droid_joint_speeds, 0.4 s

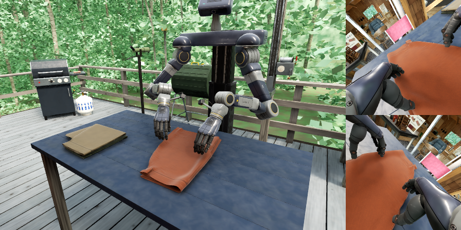R joints 39 42 -83 99 30 -66 30, 484 -38 862, -4 8 -100, 91 42 0, 78, tips 15 0 124, 22 93 125, 4 93 125, -13 94 121, -27 94 107. L joints 64 30 -82 104 21 -69 26, 493 170 854, 1 -11 -99, -100 6 -2, 83, tips 15 2 124, 21 -96 126, 4 -95 126, -13 -96 122, -28 -96 107. Torso joints 597. Base. Camera 1251 556 1302, -76 -55 -33, -58 81 -2

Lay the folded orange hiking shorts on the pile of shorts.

[-0.18, -0.12, 0.09, -0.08, -0.37, -0.06, 0.43, 0.14, 0.000, -0.004, 0.000, -0.002, 0.003, 0.000, -0.001, 0.005, 0.000, 0.000, 0.002, 0.000, 0.000, 0.002, -0.002, 0.01, -0.02, -0.02, -0.01, -0.03, 0.02, -0.01, 0.14, 0.000, 0.000, 0.000, 0.000, 0.000, 0.000, 0.000, 0.000, 0.000, 0.000, 0.000, 0.000, 0.000, 0.000, 0.000, 0.000, 0.000, 0.000, 0.000]
